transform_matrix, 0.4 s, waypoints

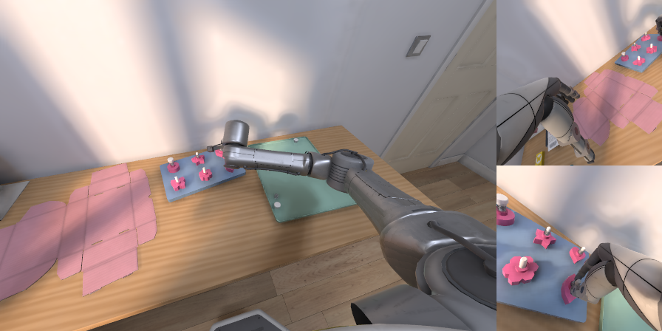R 707 -88 62, 0 0 -100, 100 1 0, 3, tips 16 36 135, 18 63 136, 7 48 72, -11 45 63. L 380 500 325, 0 0 -100, -100 0 0, 104, tips 9 10 133, 25 -112 135, 7 -113 135, -11 -113 131. Base. Head -15 44. Camera 133 -19 596, 69 -18 -70, -26 -97 0
right matrix: -0.011 1.000 0.003 0.707 1.000 0.011 -0.002 -0.088 -0.002 0.003 -1.000 0.062; gripper: 0.003; thumb: 0.016 0.036 0.135; index: 0.018 0.063 0.136; middle: 0.007 0.048 0.072; ring: -0.011 0.045 0.063
left matrix: 0.000 -1.000 -0.002 0.380 -1.000 0.000 -0.002 0.500 0.002 0.002 -1.000 0.325; gripper: 0.104; thumb: 0.009 0.010 0.133; index: 0.025 -0.112 0.135; middle: 0.007 -0.113 0.135; ring: -0.011 -0.113 0.131
base: 0.000 0.000 0.000
head: -0.259 0.774

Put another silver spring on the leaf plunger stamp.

right matrix: -0.011 1.000 0.002 0.707 1.000 0.011 -0.002 -0.088 -0.002 0.002 -1.000 0.060; gripper: 0.004; thumb: 0.016 0.035 0.134; index: 0.018 0.064 0.136; middle: 0.007 0.048 0.071
left matrix: 0.000 -1.000 -0.001 0.380 -1.000 0.000 -0.001 0.500 0.001 0.001 -1.000 0.325
